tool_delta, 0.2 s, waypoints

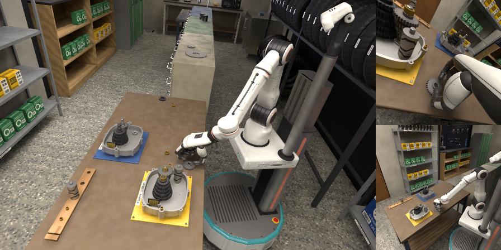R 89 820 854, -5 100 2, -96 -5 29, 17, tips 24 39 154, 24 93 156, 9 61 104, -14 57 93, -30 55 84. Base. Camera 839, 6 57 82, 100 -10 0

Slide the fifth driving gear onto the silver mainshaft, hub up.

R501500507500501499501t500500501i500501501m500500501r500500501l500500501 B500500500
